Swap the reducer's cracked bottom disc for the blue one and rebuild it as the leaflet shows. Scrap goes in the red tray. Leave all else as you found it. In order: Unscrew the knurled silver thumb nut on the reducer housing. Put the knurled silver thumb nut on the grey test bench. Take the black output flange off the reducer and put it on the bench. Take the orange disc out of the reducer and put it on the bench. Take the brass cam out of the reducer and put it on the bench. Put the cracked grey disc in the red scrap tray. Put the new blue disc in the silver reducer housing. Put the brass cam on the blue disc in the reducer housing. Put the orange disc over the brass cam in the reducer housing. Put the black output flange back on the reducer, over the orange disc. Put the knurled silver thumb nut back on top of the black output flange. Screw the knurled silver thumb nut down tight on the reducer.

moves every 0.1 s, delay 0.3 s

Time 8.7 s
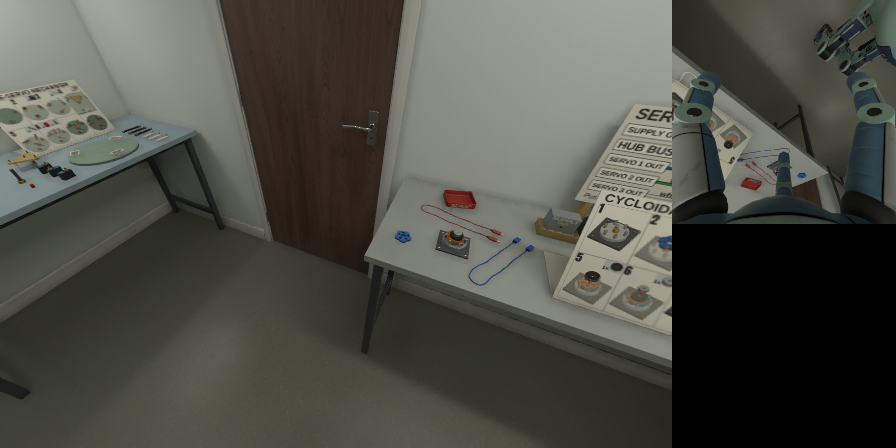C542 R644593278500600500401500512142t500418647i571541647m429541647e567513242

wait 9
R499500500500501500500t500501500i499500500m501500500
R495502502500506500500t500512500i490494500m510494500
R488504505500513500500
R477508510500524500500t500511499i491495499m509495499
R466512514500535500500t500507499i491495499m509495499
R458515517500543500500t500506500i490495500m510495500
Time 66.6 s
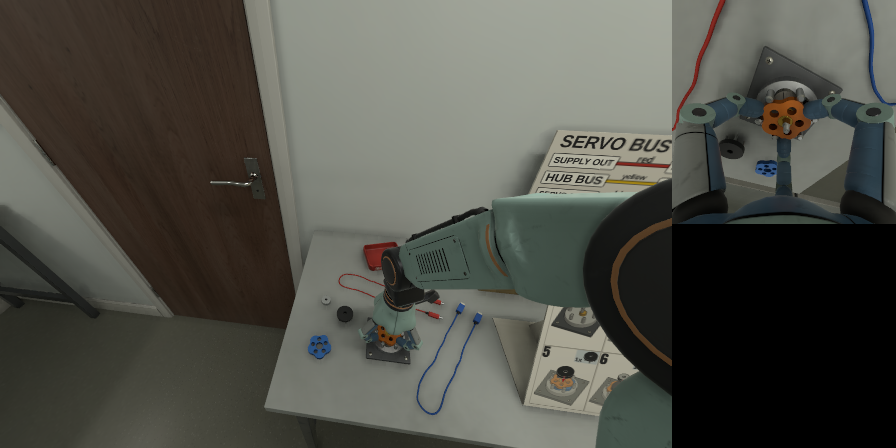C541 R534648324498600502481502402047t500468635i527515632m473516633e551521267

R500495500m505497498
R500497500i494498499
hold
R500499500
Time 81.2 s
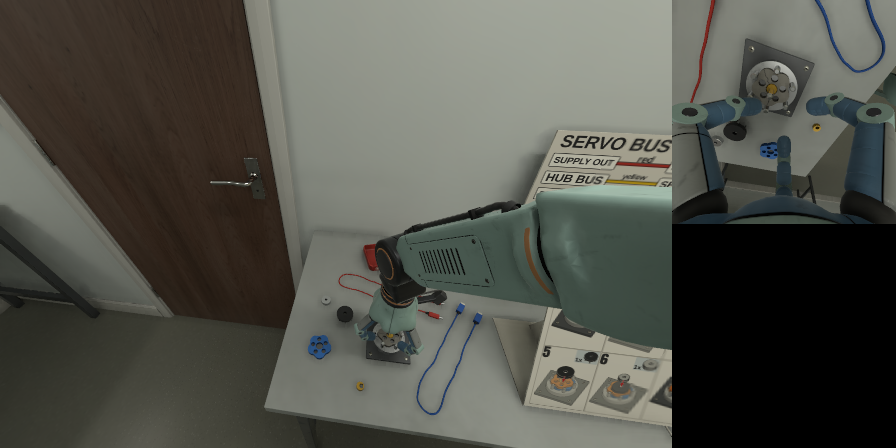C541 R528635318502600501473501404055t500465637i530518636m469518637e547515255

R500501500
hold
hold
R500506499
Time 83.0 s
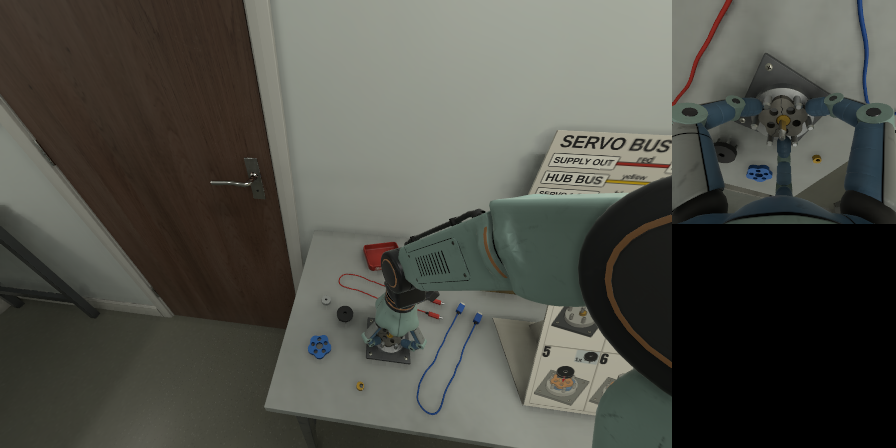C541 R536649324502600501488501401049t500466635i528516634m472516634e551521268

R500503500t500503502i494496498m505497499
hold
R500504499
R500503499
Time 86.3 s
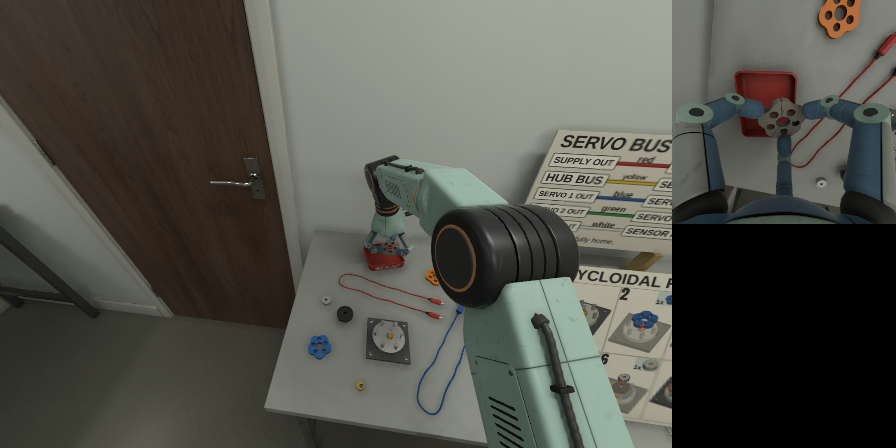C541 R539635381520598503468510406046t500468632i526515633m474516634e541551297

Rt500505499m506495497
hold
hold
R500506500
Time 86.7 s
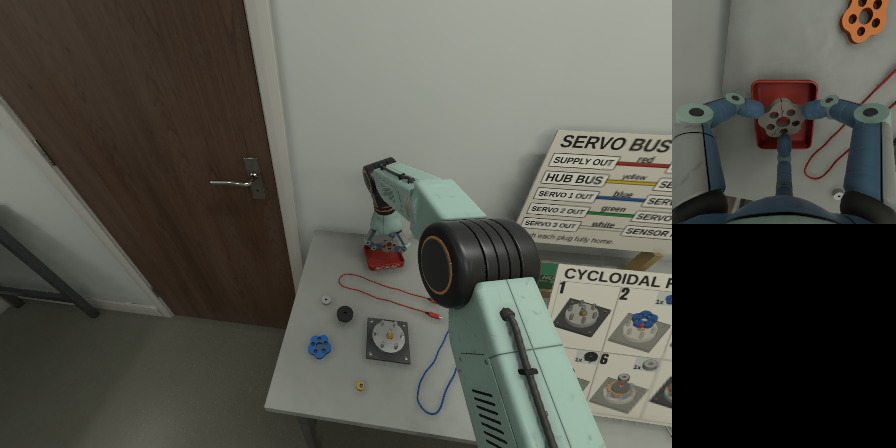C541 R539639387522597504466512407046t500468632i526515633m474516634e540558301

R500513500
R500519500
R500522499500501500500
R500519499
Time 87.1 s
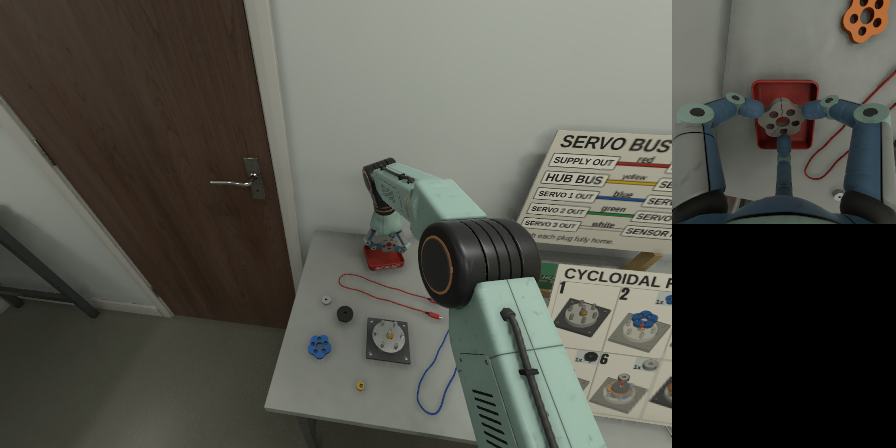C541 R545641389522597504466512407046t500468633i525515633m473515634e546560303

R500512500
hold
R500502500
hold
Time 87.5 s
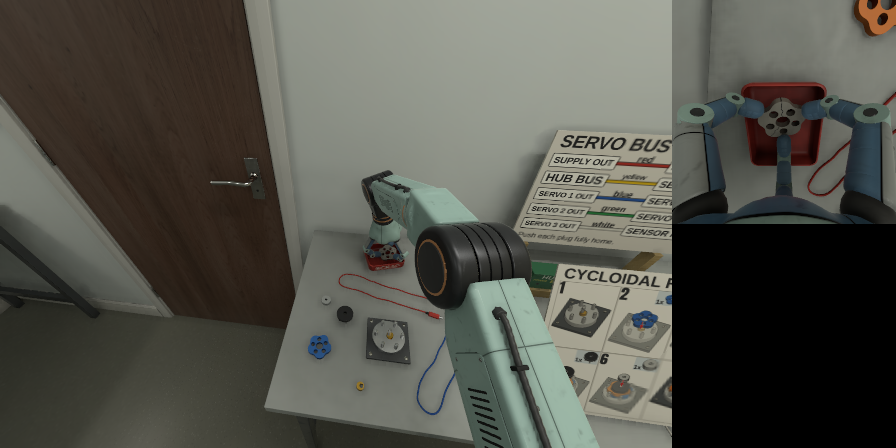C541 R539648386522597504465512407046t500468633i525515633m473515634e540561302

hold
R500501500t500504499i496498498m504496498
R500500500t500501499i498499499m502499499
Rt500499501i501501500m499501500
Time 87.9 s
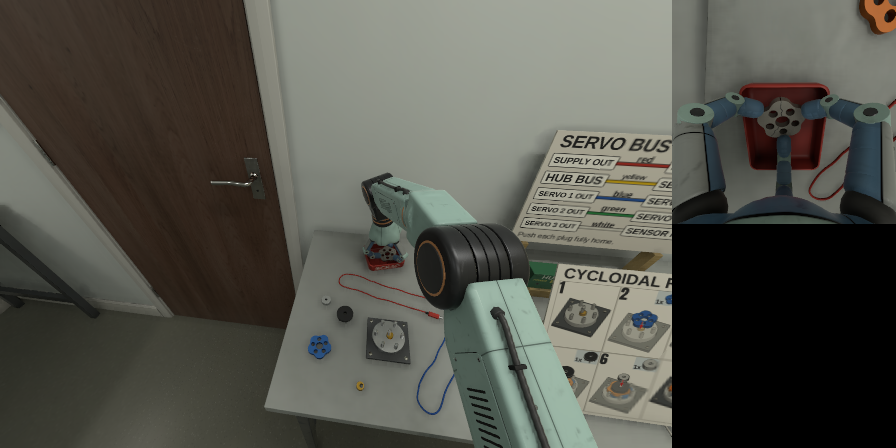C541 R545651389522597504465512407046t500467634i526514633m474515633e546563305

R500498500t500496504i503502501m497502501
R500496500i504502502m497502502
R499492500t500498503i504502504m496502504
R499486500t500501500i503502503
R499482499
R496485493500501501500t500501499
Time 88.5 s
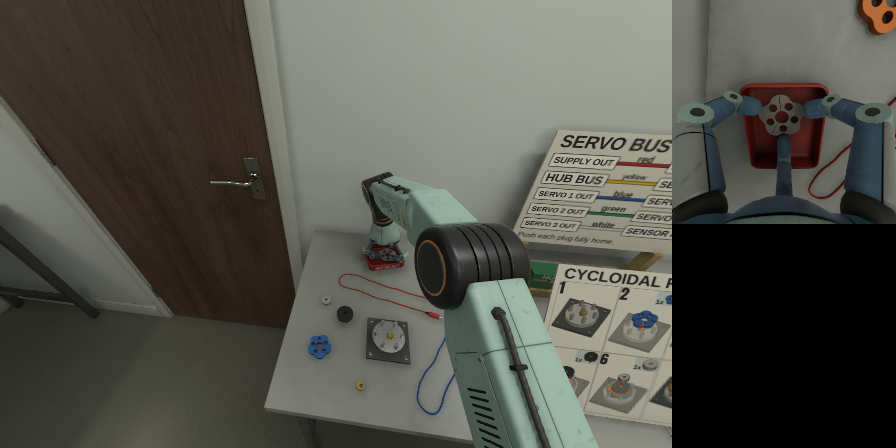C541 R539648387522597504466512407051t500464637i528516633m472517634e540561302

R490490485500503501500
R482495474500505502500m501500499
R474498464501507503500
R468499455501509504500
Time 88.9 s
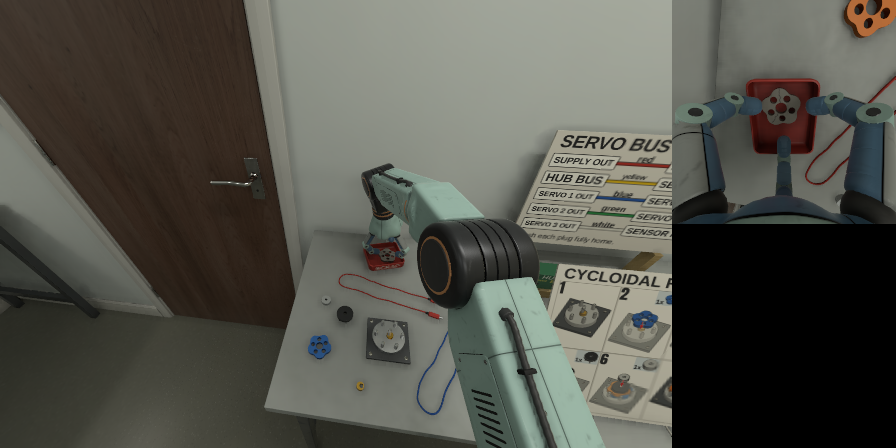C541 R538642385522598504465512407054t500465637i531517636m469518637e540557300

R464500449500510505500
R462500447500511505500
R463499447500511505500
R463499448499510505500
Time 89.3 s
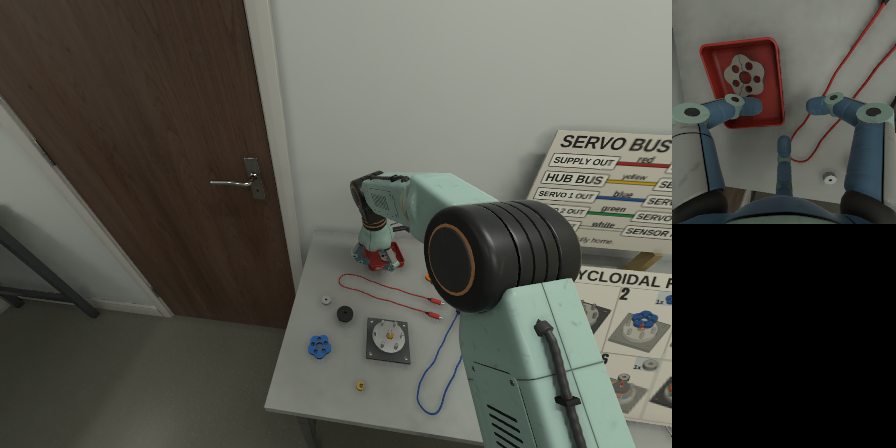C541 R528641370518598504455512411054t500465637i531517636m470518636e537544291

R462500447499510505500
R462500447499511505500
R463500448499511505500
R467501454499509505500
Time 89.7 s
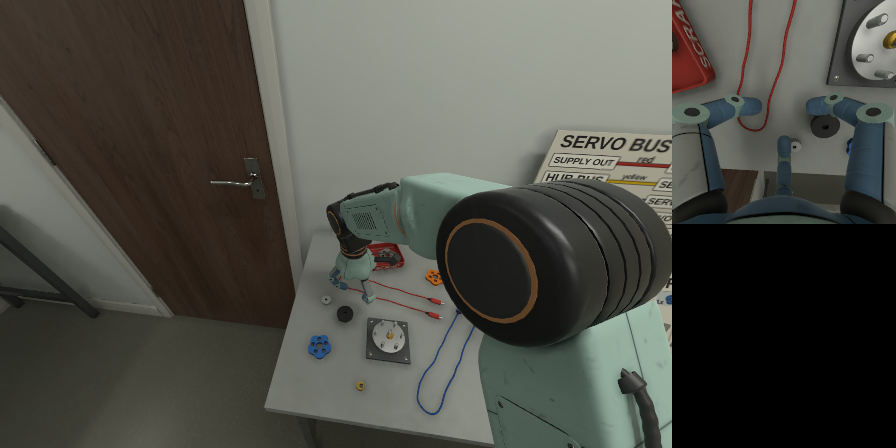C541 R511641347511599503441509420054t500465637i531517636m470518636e534531279

R473503462498507504500
R480509473498505503500
R487515484499504502500
R495514493
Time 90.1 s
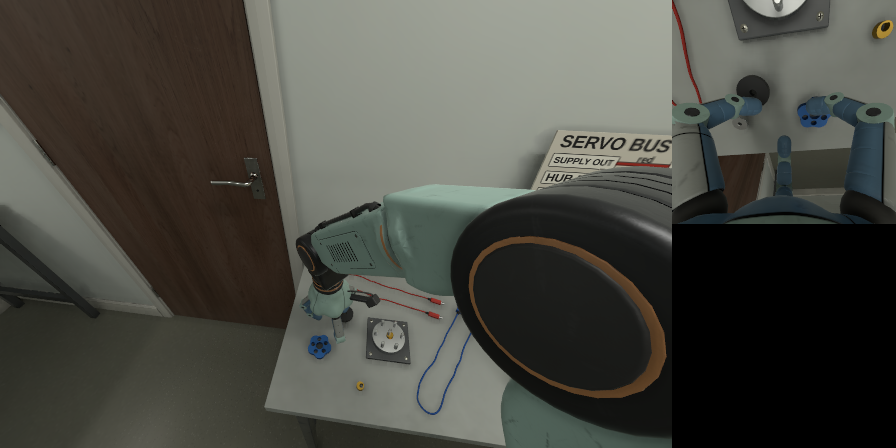C541 R500643326504600501428504431054t500465637i531517636m470518636e537525270

R499511498
hold
hold
R500500500
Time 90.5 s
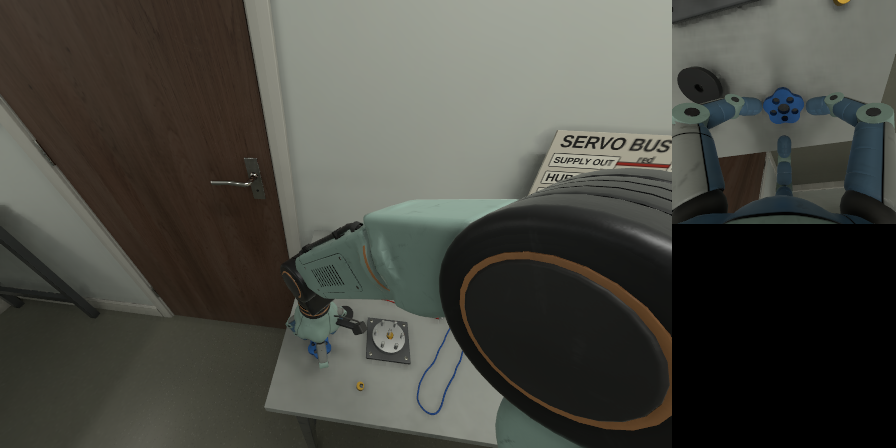C541 R495648319502600500425502434054t500465637i531517636m470518636e535526270

hold
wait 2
R500503500
R500507500
R500509500
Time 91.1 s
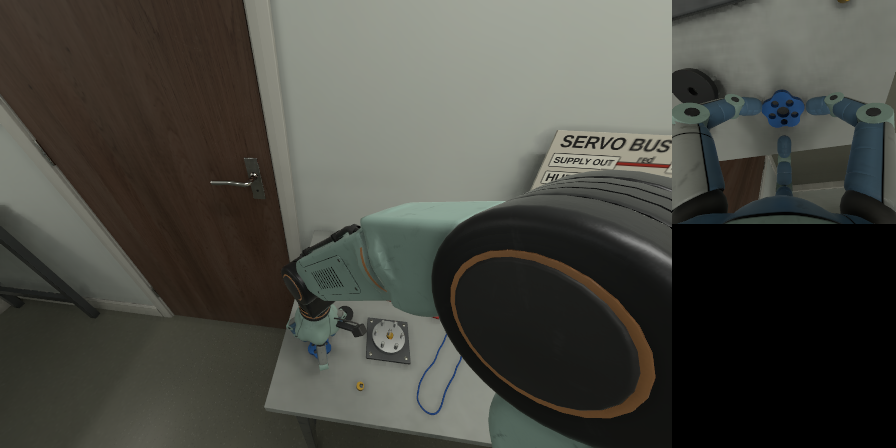C541 R489647316502600500425501434054t500465637i531517636m470518636e529525269

R499509500
R500508500
R500507500
hold
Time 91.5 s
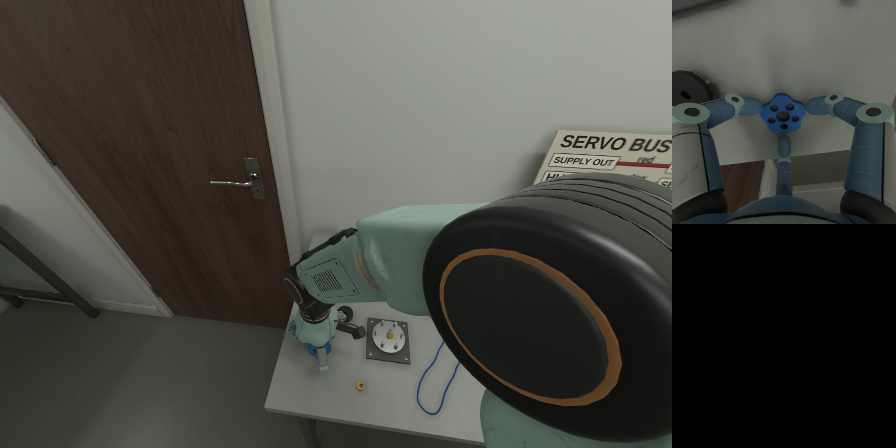C541 R489650316502600500425501434054t500465637i531517636m470518636e528526270

hold
R500503500t500502498i496498496m504497497
R500504500t500505496
R500505500i496498497
R500505500t500502500i499500500m499500500
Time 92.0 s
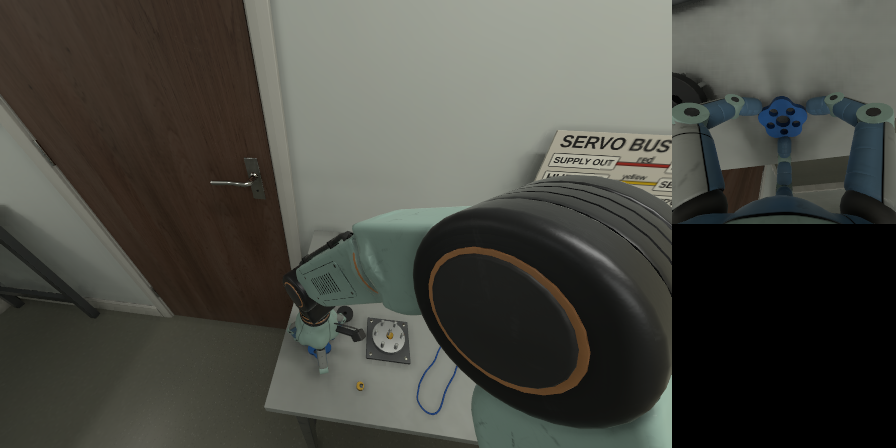C541 R495654319502600500425501434054t500465636i531517636m470518636e532528274

Rt500501502i497498500m502498500
Rt500503501i494497498m505496499
Ri494496498
R500503499t500505498i494496496m506496497
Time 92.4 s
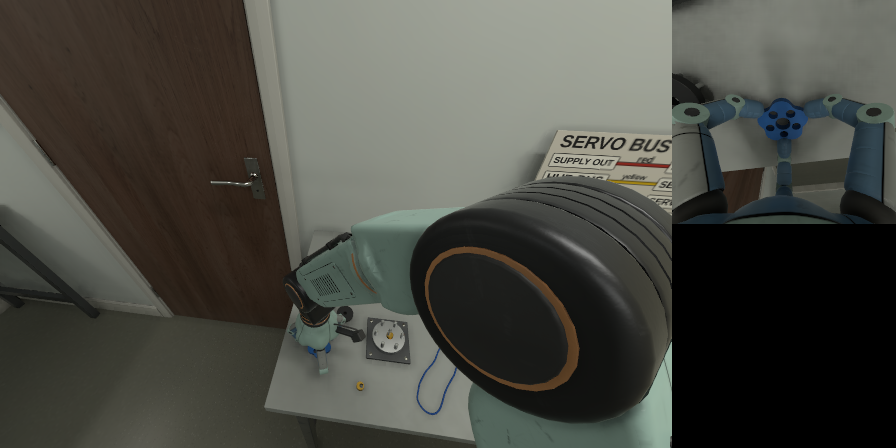C541 R495655319502600500425501434048t500468633i528516633m473516632e532529274

R500500499i494497497
R500495499
R500491500
R500490500
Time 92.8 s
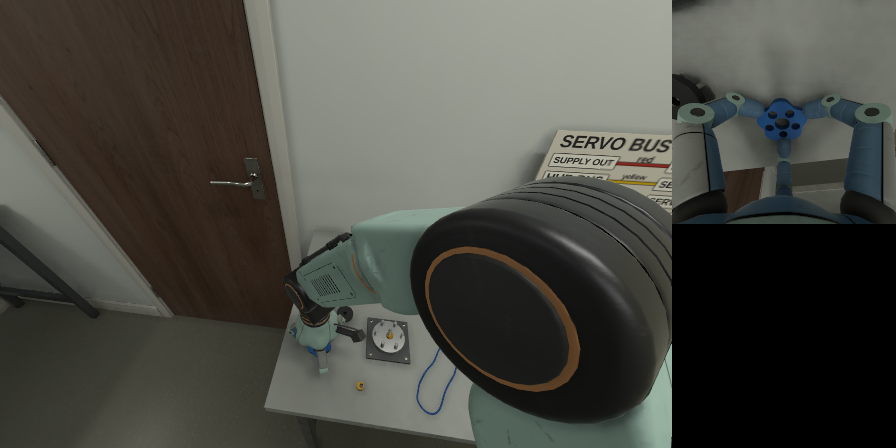C541 R495655319502600500425502434046t500468634i527515632m473515633e532529274

hold
R500498500
hold
hold
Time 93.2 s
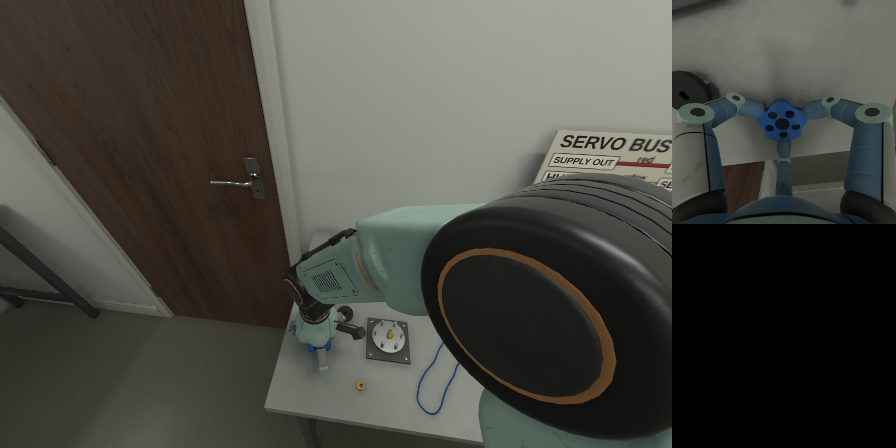C541 R495651319502600500425501434046t500468634i526515632m473515633e533527272

R500495500
R500488500
R501478500
R504471500500498500500
R513473501500494500500
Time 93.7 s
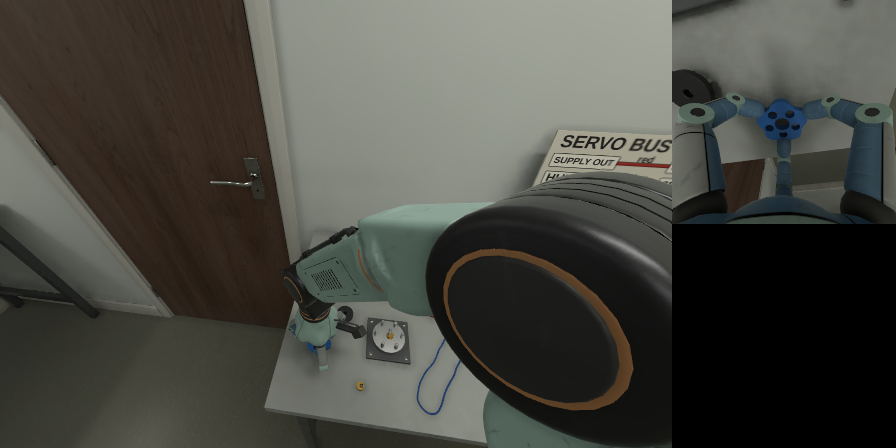C541 R489648316502600500425501434046t500468634i526515632m473515633e528525269

R523481503500489500500
R534490504499482500500
R542497504499478500500
R547500505500476500500
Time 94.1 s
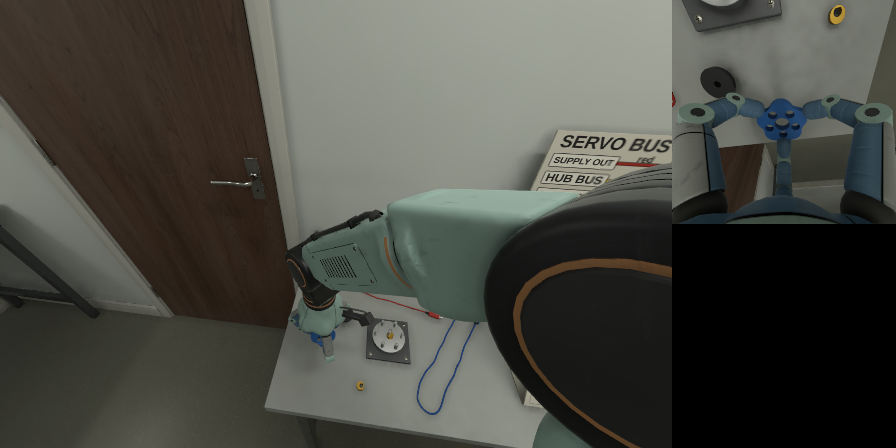C541 R499639320502600500429501430046t500468634i526515632m473516633e538522267

R548500505500475500500
R546499504500476500500
R542500504501478500500
R534502503501482500500
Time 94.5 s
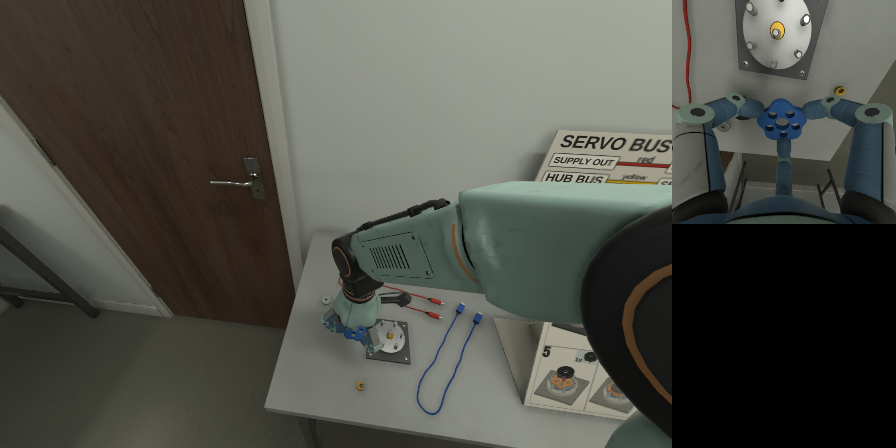C541 R515636319501600500462500408046t500468634i526515632m473516633e543517260

R523505502500488499500
R512507501500493499500
R505507501
R501504500
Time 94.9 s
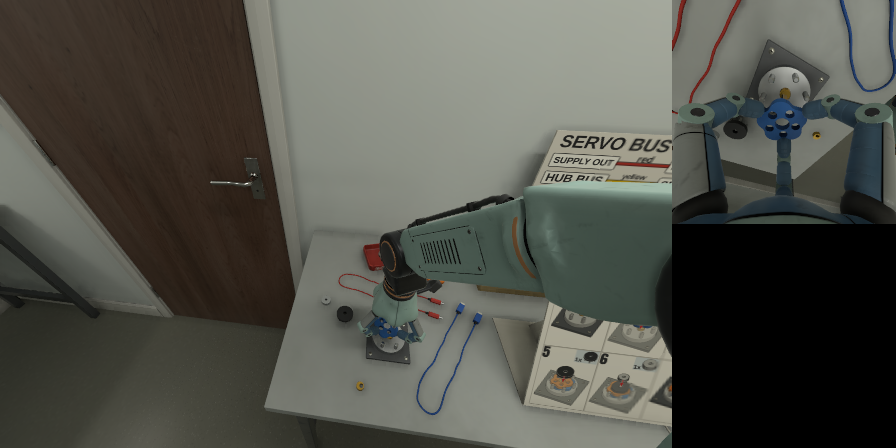C541 R535638323500600501485501401046t500468634i526515632m473516633e552517260

hold
hold
hold
hold
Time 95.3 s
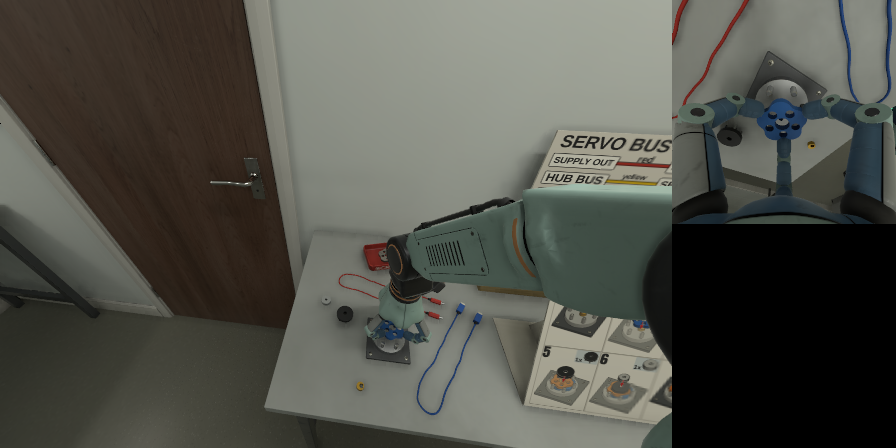C541 R531639321501600501490501401046t500468634i526515632m473516633e547516259

R500504501
R500507501
R500510500
R500512499500499500500
R500512500
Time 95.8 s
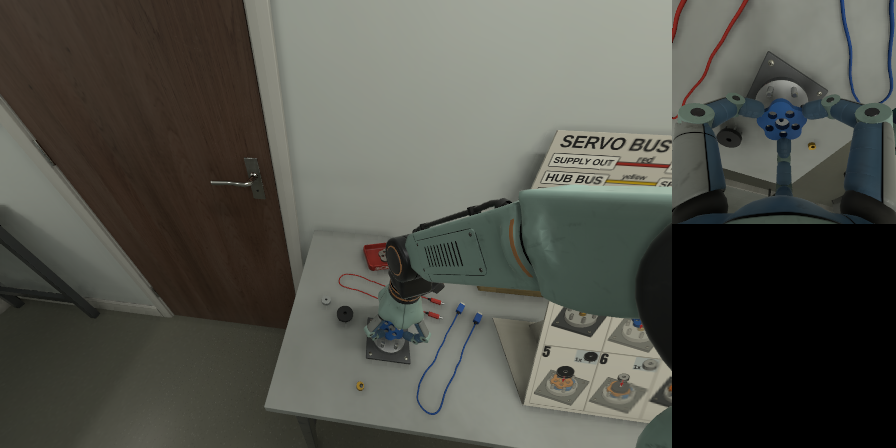C541 R537642324501600501489501401046t500468634i526515632m473516633e553518263

R500511500500500500500
R500508500
R500506500
hold
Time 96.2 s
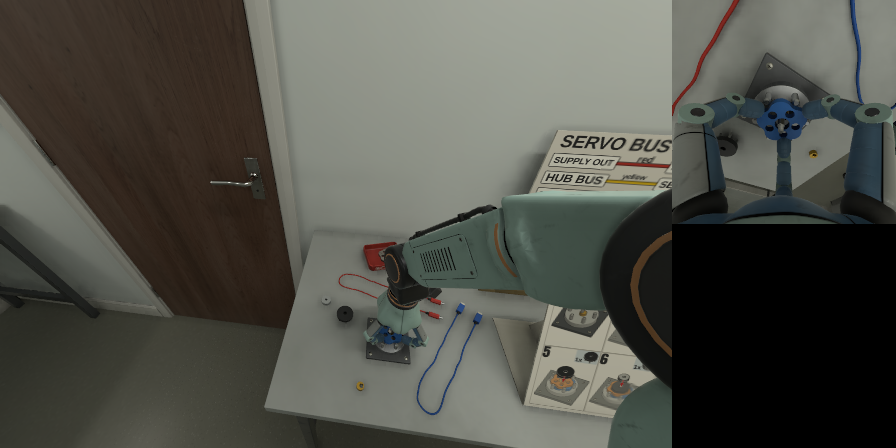C541 R537647323501600501490501401046t500468634i526515632m473516633e552520266

hold
hold
R500502500i496497498m507497497
R500504500
